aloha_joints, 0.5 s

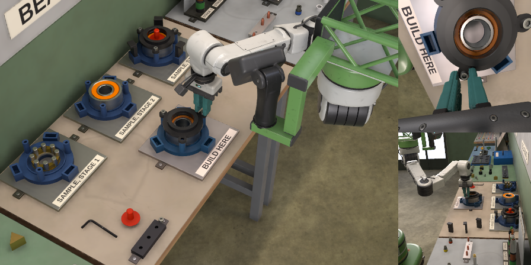R joints 65 75 -91 134 78 -100 161, 732 -43 86, 1 0 -100, 100 -5 1, 16. Torso joints 405. Base. Camera 91 1066 1364, 35 -59 -73, -86 -51 0
[1.129, 1.311, -1.580, 2.343, 1.366, -1.745, 2.813, 0.17, 0.405, 0.000, 0.000, 0.000]

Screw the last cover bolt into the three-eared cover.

[0.968, 1.400, -1.540, 2.411, 1.470, -1.721, 2.459, 0.26, 0.405, 0.000, 0.000, 0.000]
